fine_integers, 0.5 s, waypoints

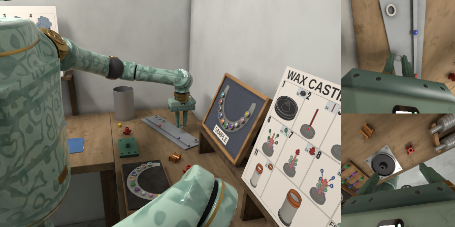R 456 -342 962, 0 0 -100, -8 -100 0, 110. L 483 514 869, 0 -1 -100, -97 -23 0, 21. Base. Camera 417 -593 1394, 2 92 -39, 100 -1 1
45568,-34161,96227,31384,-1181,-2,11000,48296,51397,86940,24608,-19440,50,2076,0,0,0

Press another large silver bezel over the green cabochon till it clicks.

45589,-34157,96210,31384,-1178,2,11000,46930,47976,88918,24608,-19432,36,0,12,13,-3
